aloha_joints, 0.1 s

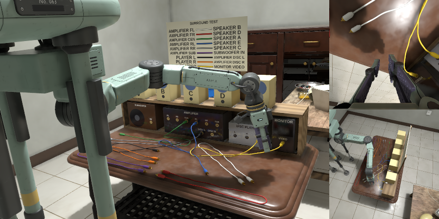R joints -2 96 99 85 -94 -69 -13, 686 -428 97, 8 -22 -97, 94 33 0, 23. Torso joints 386. Base. Camera -380 -588 562, 85 45 -28, 45 -89 -8
[-0.029, 1.680, 1.723, 1.488, -1.638, -1.199, -0.223, 0.19, 0.386, 0.000, 0.000, 0.000]

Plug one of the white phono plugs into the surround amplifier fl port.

[-0.057, 1.658, 1.699, 1.527, -1.686, -1.222, 0.075, 0.19, 0.389, 0.000, 0.000, 0.000]
